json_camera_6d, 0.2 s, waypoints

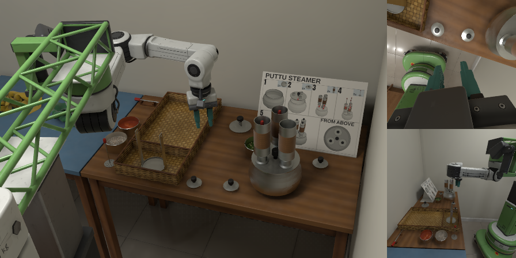R 36 -22 1615, 9 81 59, 98 -16 8, 33. Base. Camera 1249, -8 -81 -59
{"arm": {"position": [0.036, -0.022, 1.615], "rotation": [-0.156, -0.570, 0.807, 0.984, -0.162, 0.075], "gripper": 0.033}, "base": [0.000, 0.000, 0.000]}

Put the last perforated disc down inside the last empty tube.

{"arm": {"position": [-0.014, -0.023, 1.644], "rotation": [-0.156, -0.570, 0.807, 0.984, -0.157, 0.080], "gripper": 0.033}, "base": [0.000, 0.000, 0.000]}
